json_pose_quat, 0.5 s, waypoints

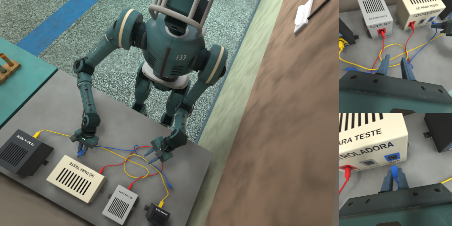R 597 -240 47, 66 -8 -75, -13 -99 0, 15. L 518 96 152, 51 -42 -76, -64 -77 0, 31. Base. Camera 672 79 1091, -41 3 -91, -33 93 18
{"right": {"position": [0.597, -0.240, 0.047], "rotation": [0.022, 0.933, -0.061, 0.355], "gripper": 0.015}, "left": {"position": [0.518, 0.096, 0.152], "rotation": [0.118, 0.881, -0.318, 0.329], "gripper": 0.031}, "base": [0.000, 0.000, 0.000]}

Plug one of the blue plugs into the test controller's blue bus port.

{"right": {"position": [0.615, -0.242, 0.047], "rotation": [0.023, 0.933, -0.060, 0.355], "gripper": 0.000}}
